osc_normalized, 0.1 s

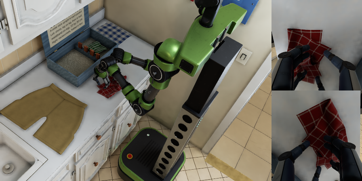R 490 42 31, -19 4 -98, -95 24 19, 36, tips 0 -27 146, 12 27 147, -12 27 147. L 491 149 31, -19 -2 -98, 98 10 -19, 37, tips 0 27 146, 12 -26 147, -12 -26 147. Base. Camera -259 1169 1539, 28 -58 -77, -79 -59 15

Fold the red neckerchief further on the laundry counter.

[0.002, -0.002, -0.005, 0.000, 0.000, 0.000, 0.43, 0.000, 0.000, 0.000, 0.000, 0.000, 0.000, 0.000, 0.000, 0.000, 0.000, 0.001, -0.008, 0.000, 0.000, 0.000, 0.42, 0.000, 0.000, 0.000, 0.000, 0.000, 0.000, 0.000, 0.000, 0.000, 0.000, 0.000, 0.000]
